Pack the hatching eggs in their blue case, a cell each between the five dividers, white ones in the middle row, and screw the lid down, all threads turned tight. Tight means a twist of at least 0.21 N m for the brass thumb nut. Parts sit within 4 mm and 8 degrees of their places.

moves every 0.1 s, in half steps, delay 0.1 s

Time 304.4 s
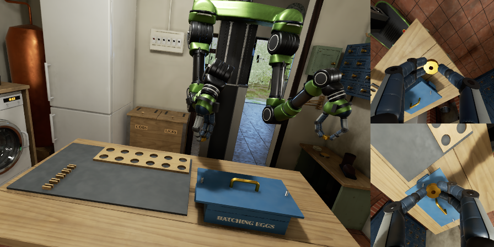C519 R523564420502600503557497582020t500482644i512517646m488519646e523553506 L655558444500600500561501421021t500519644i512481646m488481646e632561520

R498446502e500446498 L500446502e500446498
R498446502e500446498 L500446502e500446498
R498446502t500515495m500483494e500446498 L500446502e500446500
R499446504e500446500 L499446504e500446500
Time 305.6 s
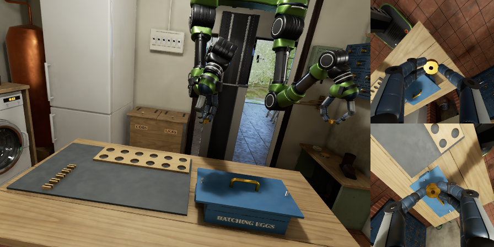C519 R523549420502600503557497582020t500481644i512517646m488519646e523536507 L655543444500600500561501421021t500519644i512481646m488481646e632544522

Rm500488495
R501508496500494500500 L491502496500504500500
R504526484500486500500t500512496m500488496 L473512482500508500500
R508554467500472500500 L448526459500516500500t500489496i500510496m500508497
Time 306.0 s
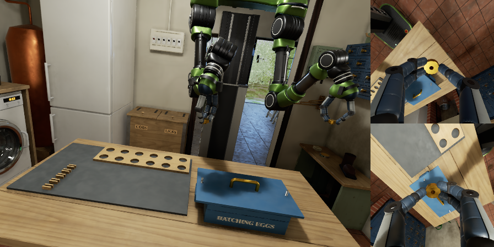C519 R524550419502600503555497583020t500481644i512517646m488519645e523536507 L654544443500600500560501420021t500520645i512482646m488481646e631544521

R511582449500460500500t500513495m500487495 L422542437500524500500t500490497i500509497m500507498
R514602440500452500500 L403554421502530500500t500491497
R516608440498450500500 L391560410502534502500
R514602448498456498500 L384562404500536502500i500508497m500506498
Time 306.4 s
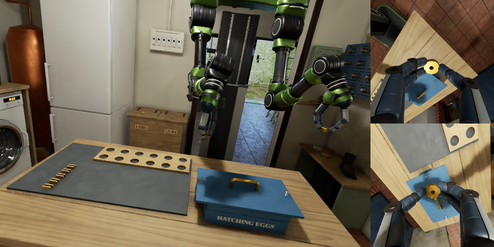C519 R526566410500600504533496594020t500481644i512517646m488519645e522536506 L640552431500600502547502412021t500520645i512482646m488481646e629543518

R510588463497468497500 L380564403500538502500
R507572477498480500500 L378566403500538502500
R502558490498490500500 L378566403500538502500
R500542498 L382566406500538502500
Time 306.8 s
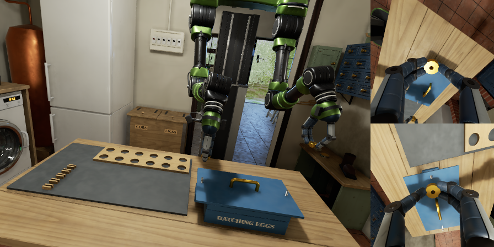C519 R527579404500600504519496598020t500481644i512517646m488519645e522535505 L620563415500600503527503404021t500520645i512482646m488481646e624541509

R500524502498498500500 L389564411500536502500
L407564423500530502500
L427562442498524502500
L453558463498516502500
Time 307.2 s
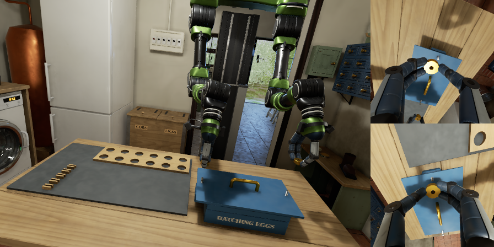C519 R527582404500600504518496598020t500481644i512517646m488519645e522536506 L604574401500600504509504401021t500520645i512482646m488481646e619536499

L475552482
L489538493
L496522499
hold
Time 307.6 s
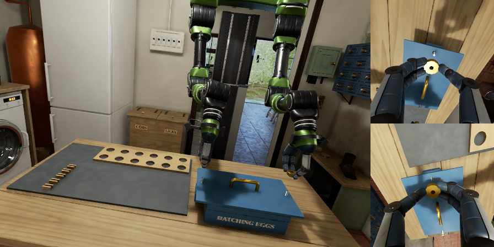C519 R527582404500600503518497598020t500481644i512517646m488519645e522536506 L601582398500600504505504400021t500520645i512482646m488481646e619536498

hold
L502500502
hold
L502498502
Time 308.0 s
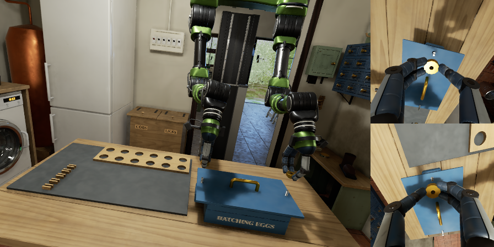C519 R527582404500600503518497598020t500481644i512517646m488519645e522536506 L601582398500600503505503400021t500520645i512482646m488481646e619536498

hold
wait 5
R500512502 L502510500
R499526504 L502526500
R497540503 L504540499
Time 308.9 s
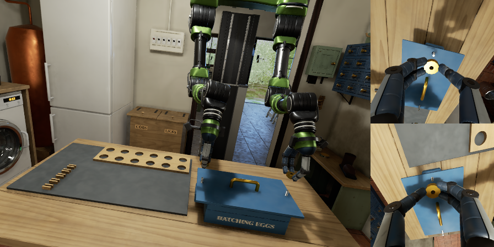C519 R527584404500600504518496598020t500481644i512517646m488519645e522536506 L601584398500600503505503400021t500520645i512482646m488481646e619536498

R497544503 L502546498
R497544503 L503546497
R497540503498502500500 L502542498500496500500
R497530503498518500500 L502530498500482500500
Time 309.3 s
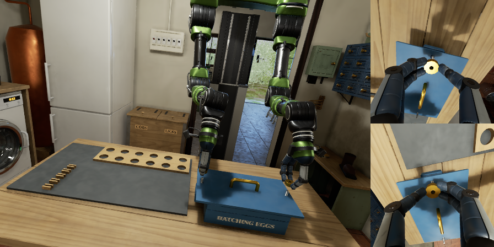C519 R527592404501600503518496598020t500481644i512517646m488519645e522536506 L601592397500600503506503400021t500520645i512482646m488481646e619535498

R499520504500534500500 L502520500500466500500
R500510502500548500500 L502510502500452500500
R500506502500552500500 L502506502500448500500
R500504502500554500500 L502502502500446498500
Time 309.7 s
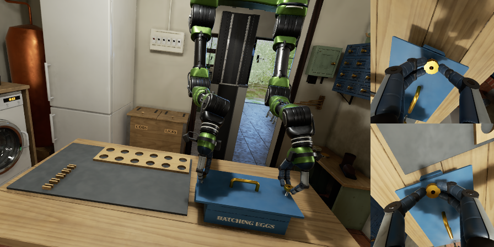C519 R526595405502600503540496592020t500481644i512517646m488519645e523535505 L602595397499600504528504404021t500520645i512482646m488481646e618535497

R502502502500554500500 L500502502498446498500
R501502504500554500500 L500502502498446498500
R500504502500554500500t500515495m500487496 L500502502500446500500
R500504502500554502500 L502500502500446500500
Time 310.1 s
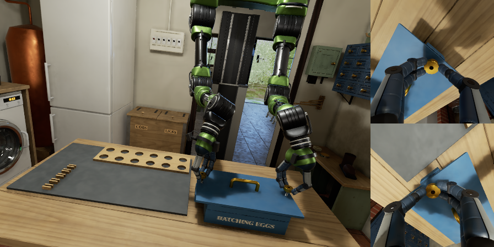C519 R526595405503600503566496575020t500481644i512517646m488519645e524534502 L602595397498600503556503417021t500520645i512482646m488481646e615533494

R500504502500554502500 L502500500500444500500
R500504502500554502500 L500500502500444498500
R498504502500552500500t500513495 L500500502500448498500
R498500502500538500500 L500498502500464498500
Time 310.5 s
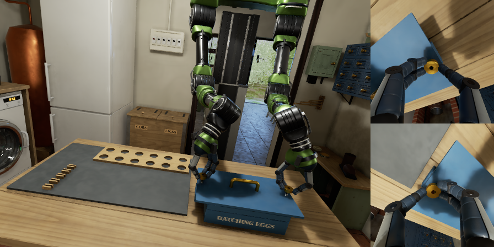C519 R527596405503600501586496551020t500481644i512518646m488520646e526531498 L602596397497600502579503439021t500520645i512482646m488481646e613530490

Rt500512495m500487495 L500498502500480500500
hold
Rt500511496i500491497
hold
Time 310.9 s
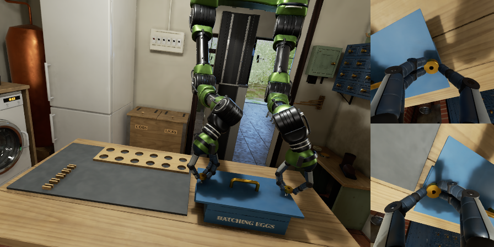C519 R527596405503600501590496543020t500482644i512518646m488520646e526531497 L602596397497600502584503446021t500520645i512482646m488481646e613529489

Lt500490497m500507498
R498500502500480500500t500512495i500490496m500486495 L500500502500498500500
R498504500500448500500 L500506502500496500500
R496508499500416500500 L500510502500492500500
R496510499500398500500 L500512502500490500500
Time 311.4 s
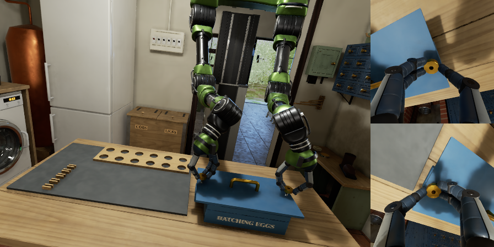C519 R527597405503600502582496557020t500482644i512518646m488520646e525532500 L602597397497600502585504447021t500519645i512482646m488481646e612529488

R498508500498392500500t500515494i500488496m500484494 L500508502500488500500
R500508502498390502500 L500506502500488500500
R498504502496428501500i500487496m500483494 L500502502500510500500
R496500501498498502500i500488496 L500498500498552500500
